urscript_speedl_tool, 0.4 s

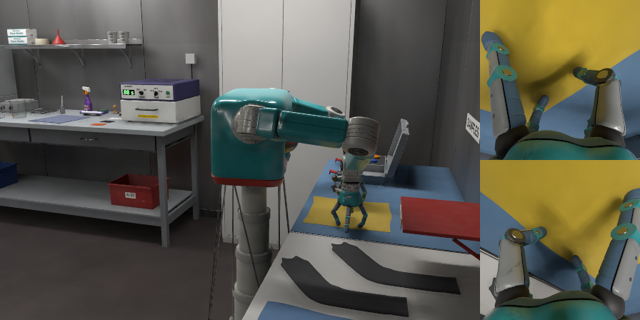R 381 616 1475, 0 100 0, 95 0 -32, 57, tips 0 -35 123, 96 0 108, 0 36 122, -96 0 108. L 447 616 1723, 1 100 0, -95 1 31, 58, tips 0 35 122, 93 0 112, 0 -36 123, -91 0 113. Base. Camera 628, 0 25 97, 100 1 0

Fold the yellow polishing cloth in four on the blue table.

speedl(in_tool([0.000, 0.000, 0.001, 0.00, 0.00, 0.00]), a=5) # right
rq_move(170) # right
set_thumb([0.000, 0.011, 0.002]) # right
set_index([0.000, 0.000, 0.000]) # right
set_middle([0.000, -0.011, 0.001]) # right
set_ring([0.000, 0.000, 0.000]) # right
speedl(in_tool([0.000, -0.001, 0.002, 0.00, 0.00, 0.00]), a=5) # left
rq_move(170) # left
set_thumb([0.000, -0.012, 0.002]) # left
set_index([0.000, 0.000, 0.000]) # left
set_middle([0.000, 0.012, 0.001]) # left
set_ring([-0.006, 0.000, -0.004]) # left
set_base([0.000, 0.000, 0.002])
